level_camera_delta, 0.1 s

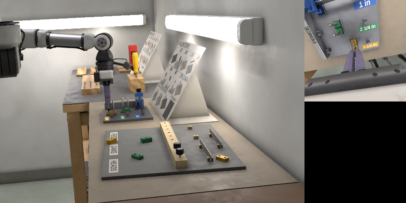R -185 335 1624, 1 100 0, 14 0 -99, 5. Base. Camera 404, -1 21 98, 100 5 0

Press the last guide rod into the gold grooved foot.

R500506500500500500495 B500500500
